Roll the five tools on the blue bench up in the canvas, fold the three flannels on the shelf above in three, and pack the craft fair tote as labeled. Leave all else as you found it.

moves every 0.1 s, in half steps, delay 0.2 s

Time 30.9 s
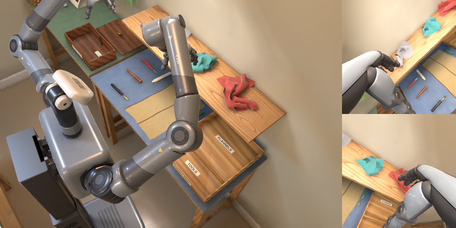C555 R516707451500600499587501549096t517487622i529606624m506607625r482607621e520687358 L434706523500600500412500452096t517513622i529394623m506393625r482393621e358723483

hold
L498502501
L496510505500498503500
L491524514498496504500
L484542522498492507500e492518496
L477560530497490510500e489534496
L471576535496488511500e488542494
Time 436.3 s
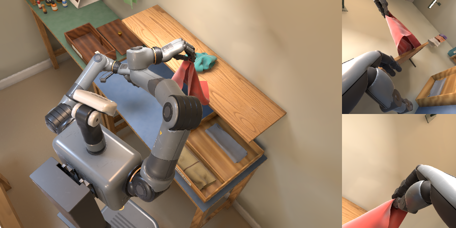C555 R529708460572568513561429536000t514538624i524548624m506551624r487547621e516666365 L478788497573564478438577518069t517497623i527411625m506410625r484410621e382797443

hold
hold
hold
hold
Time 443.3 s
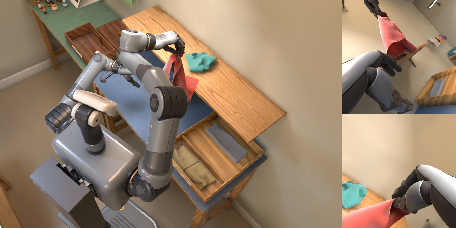C555 R518712472554584508576448538000t513538624i524549624m506551625r487547621e508668374 L478788496573564478438577518069t517497623i527411625m506410625r484410621e382797443

hold
hold
hold
hold
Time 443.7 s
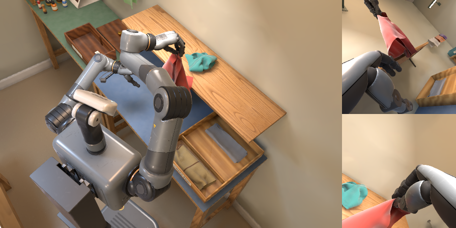C555 R518712472553584508576448539000t513538624i524549624m506551625r487547621e509669375 L478788497573564478438577518069t517497623i527411625m506410625r484410621e382797443

hold
R502500503 B499500500
R504500505 B497500500
R506500508 B495500500
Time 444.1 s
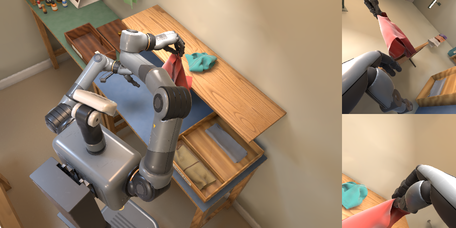C555 R518712472553584508576448539000t513538624i524549624m506551625r487547621e509669375 L478788497573564478438577518069t517497623i527411625m506410625r484410621e382797443

R507498510 B493500500
R511498512 B491500500
R514500515 B489500500
R515500519 B487500500
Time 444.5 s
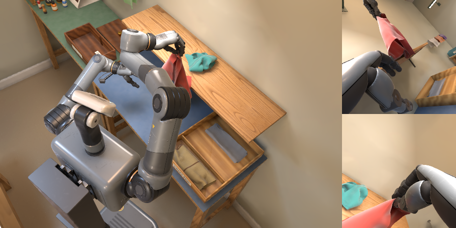C555 R518712473553584508576448539000t513538624i524549624m506551625r487547621e509670375 L477788495573564478438577518069t517497623i527411625m506410625r484410621e381797442

R516500521 B486500500
R517498522502498499500 B486500500
R518500524 B485500499
R521500524 L502500499 B484500499
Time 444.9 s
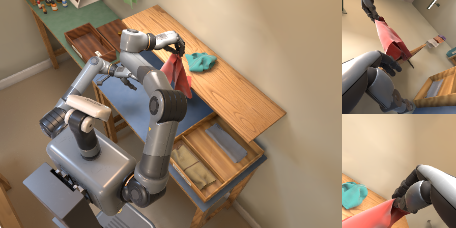C555 R518712473553584508576448539000t513538624i524549624m506551625r487547621e506672373 L474788491573564478438577518069t517497623i527411625m506410625r484410621e378797437

R524500525 B484500499
R521498524e496510515 L499500498 B484500500
R518498524 B485500500
R514500522 B485500500
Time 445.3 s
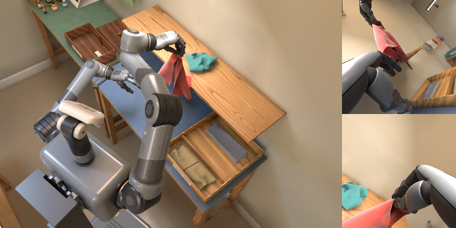C555 R519712473554584509576447539000t513538624i524549624m506551625r487547621e502675371 L469788485573564478438577518069t517497623i527411625m506410625r484410621e373797431

R516500521 B487500500
R517500520 B488500500
R515500516 B490500500
R512502513 B491500500
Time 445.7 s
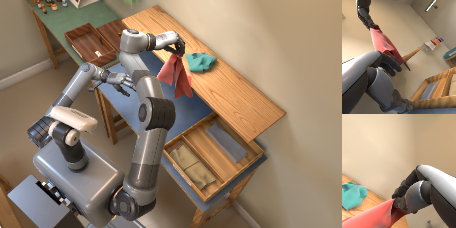C555 R518712473554584509576447539000t513538624i524549624m506551625r487547621e499677370 L466788480573564478438577518069t517497623i527411625m506410625r484410621e370797427

R507500510 B493500500
R505500506 B496500500
B498500500
R502500503
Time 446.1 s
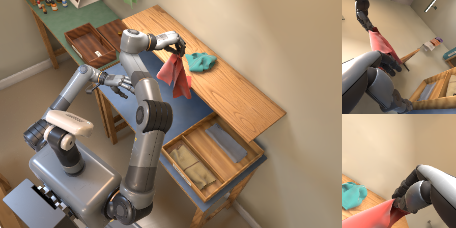C555 R519712472554584509576447539000t513538624i524549624m506551625r487547621e497679369 L463788477573564478438577518069t517497623i527411625m506410625r484410621e368797424

hold
hold
hold
hold
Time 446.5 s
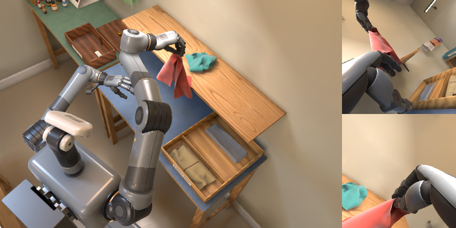C555 R519712473554584509576447539000t513538624i524549624m506551625r487547621e496679369 L463788477573564478438577518069t517497623i527411625m506410625r484410621e368797424

hold
hold
hold
hold
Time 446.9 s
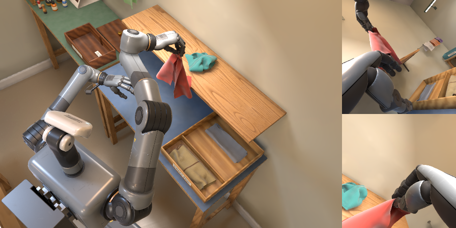C555 R519712473554584509576447539000t513538624i524549624m506551625r487547621e497679369 L463788477573564478438577519069t517497623i527411625m506410625r484410621e368797424

hold
hold
hold
hold
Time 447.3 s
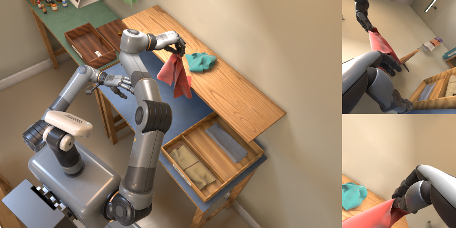C555 R519712473554584509576447539000t513538624i524549624m506551625r487547621e497679369 L463788477573564478438577518069t517497623i527411625m506410625r484410621e368797424

hold
hold
hold
hold
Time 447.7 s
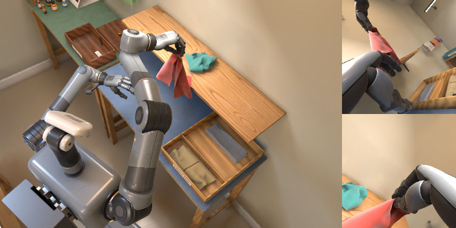C555 R519712473554584509576447539000t513538624i524549624m506551625r487547621e497679369 L463788477573564478438577518069t517497623i527411625m506410625r484410621e368797424

hold
hold
hold
hold
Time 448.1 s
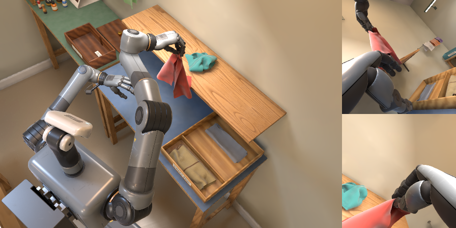C555 R519712473554584509576447539000t513538624i524549624m506551625r487547621e497679369 L463788477573564478438577518069t517497623i527411625m506410625r484410621e368797424

hold
hold
hold
hold
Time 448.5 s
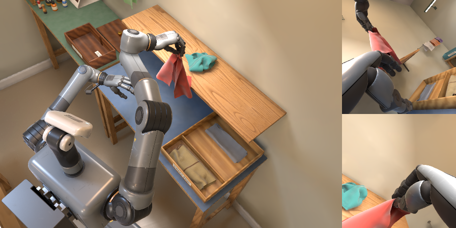C555 R519712473554584509576447539000t513538624i524549624m506551625r487547621e497679369 L463788477573564478438577518069t517497623i527411625m506410625r484410621e368797424

hold
hold
hold
Le492494503
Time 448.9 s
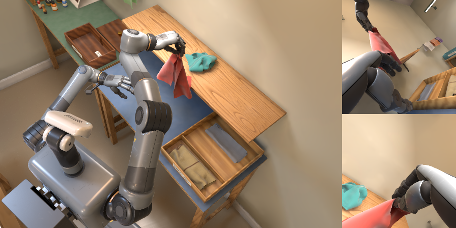C555 R519712473554584509576447539000t513538624i524549624m506551625r487547621e497679369 L463788477573564478438577518069t517497623i527411625m506410625r484410621e368797424

Le472478513
Le456460521
L497500500e453450523
L497502500e457448525
Le461446525
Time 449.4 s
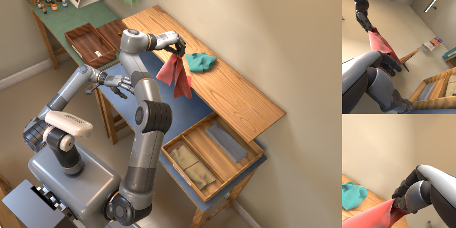C555 R519712473554584509576447539000t513538624i524549624m506551625r487547621e496679369 L463788477573564478438577519069t517497623i527411625m506410625r484410621e362792426

Le467444525
L500500500e473450521
L504502499498494501500e483474508
L512502496498488504500e491494494
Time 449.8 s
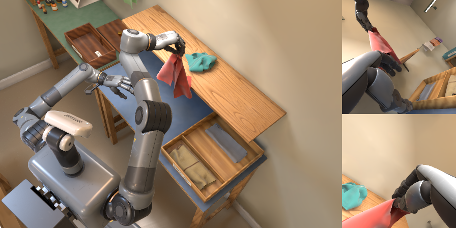C555 R519712473554584509576447539000t513538624i524549624m506551625r487547621e496679369 L463788477573564478438577519069t517497623i527411625m506410625r484410621e353778433

L520504493496484505500
L526506491495478506500
L531508491493472510500
L533508490492468509500
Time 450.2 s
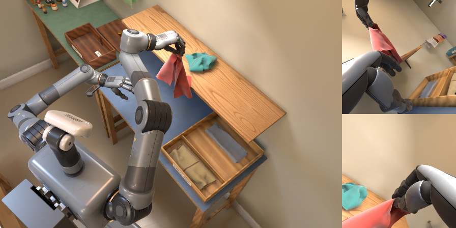C555 R519712473554584509576447539000t513538624i524549624m506551625r487547621e497679369 L466789476573566483435575511069t517497623i527411625m506410625r484410621e350777431

L533506490490466507500
L532504486489468506500e481420527
L531502484490470503500e490390543
L528500484490470500500e510368553
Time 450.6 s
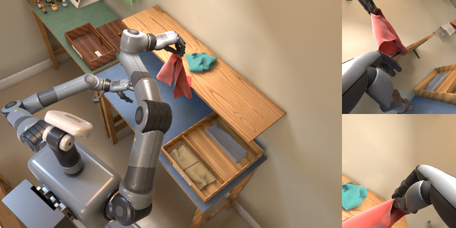C555 R519712473554584509576447539000t513538624i524549624m506551625r487547621e497679369 L472791475571570494430571493069t517497623i527411625m506410625r484410621e346770432

L523500487492470499500e531372551
L518498497490468497500
L516498495489466496500
L517498490489466496500
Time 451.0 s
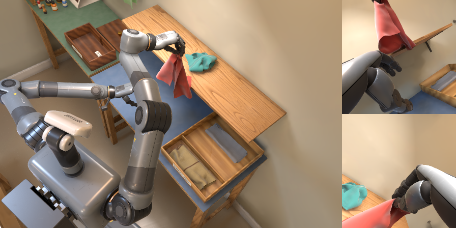C555 R519712473554584509576447539000t513538624i524549624m506551625r487547621e497679369 L479791472571570504433569472069t517497623i527411625m506410625r484410621e348745443

L518496484490468493500
L518494484490470490500
L518492484490468490500
L518490484490468487500
